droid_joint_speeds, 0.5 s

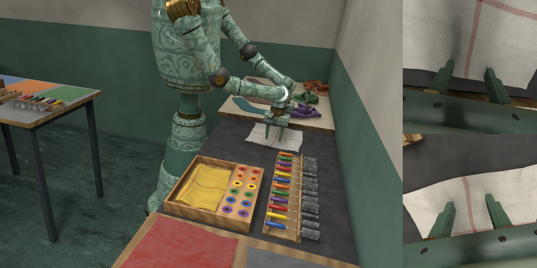R joints 26 -9 -16 55 148 99 84, 449 -94 36, -1 -1 -100, -100 10 1, 50. L joints 43 3 -59 46 63 -86 -34, 467 86 35, -1 1 -100, -99 11 1, 50. Torso joints 500. Base. Camera 455 -1420 646, -24 87 -43, 96 28 5

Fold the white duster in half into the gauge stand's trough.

[0.03, -0.04, 0.07, -0.19, 0.03, -0.19, 0.05, 0.54, 0.02, -0.09, -0.01, -0.25, -0.05, 0.19, -0.15, 0.54, 0.000, 0.000, 0.000, 0.000]
